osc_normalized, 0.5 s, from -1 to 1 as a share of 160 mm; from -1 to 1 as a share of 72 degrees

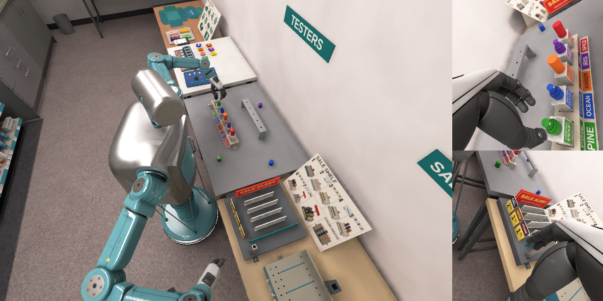R 280 -484 188, 0 0 -100, 51 86 0, 96, tips 15 -12 123, 24 105 124, 4 106 125. L 245 557 158, 1 -1 -100, -87 49 -1, 38, tips 15 -20 125, 24 -74 125, 6 -73 125. Base. Camera 355 -535 1114, -4 56 -83, 100 4 -2

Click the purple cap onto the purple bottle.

[0.000, 0.000, 0.000, 0.000, 0.000, 0.000, -1.00, 0.000, 0.000, 0.000, 0.000, 0.000, 0.000, 0.000, 0.000, 0.000, -0.003, 0.001, -0.142, 0.004, 0.011, -0.001, 0.69, -0.001, -0.065, 0.000, 0.000, 0.070, 0.000, 0.000, 0.076, 0.000, 0.000, 0.000, 0.000]
